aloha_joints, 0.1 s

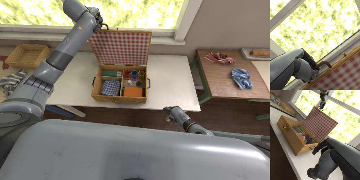R joints 20 88 -97 124 -80 -40 136, 289 -187 972, 29 17 -94, 81 49 34, 29, tips 17 15 123, 26 77 125, 6 44 75, -13 40 66. L joints 34 46 -23 97 24 -63 39, 720 286 1231, 32 2 -95, -95 -5 -32, 0, tips 17 -41 122, 24 -52 124, 6 -47 123, -13 -41 58. Torso joints 865. Base. Head 6 63. Camera 114 7 1599, 45 5 -89, 10 -99 0
[0.599, 0.797, -0.400, 1.699, 0.420, -1.102, 0.676, 0.00, 0.017, -0.041, 0.122, 0.024, -0.052, 0.124, 0.006, -0.047, 0.123, -0.013, -0.041, 0.058, 0.351, 1.537, -1.695, 2.157, -1.403, -0.691, 2.368, 0.30, 0.017, 0.015, 0.123, 0.026, 0.077, 0.125, 0.006, 0.044, 0.075, -0.013, 0.040, 0.066, 0.865, 0.000, 0.000, 0.000, 0.101, 1.098]

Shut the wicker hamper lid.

[0.445, 0.834, -0.350, 1.896, 0.346, -1.117, 0.736, 0.00, 0.019, -0.056, 0.116, 0.023, -0.044, 0.121, 0.006, -0.042, 0.120, -0.013, -0.042, 0.057, 0.350, 1.538, -1.696, 2.157, -1.406, -0.693, 2.369, 0.30, 0.017, 0.016, 0.123, 0.026, 0.078, 0.125, 0.006, 0.044, 0.074, -0.013, 0.040, 0.067, 0.865, 0.000, 0.000, 0.000, 0.100, 1.098]
